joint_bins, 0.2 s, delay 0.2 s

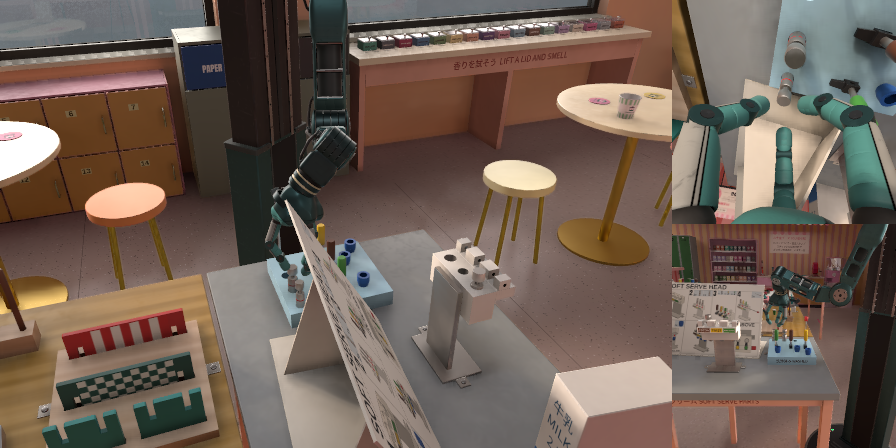R joints 57 12 99 -41 -98 -97, 241 -382 136, 9 -16 -98, 84 54 -1, 34, tips 0 -25 152, 21 12 153, -22 13 153. Torso joints 832. Base. Camera 750 -1090 750, -44 74 -52, 86 51 0

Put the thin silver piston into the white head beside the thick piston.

128 128 126 128 129 129 58 128 128 128 128 128 128 128 128 128 128 128 128 128
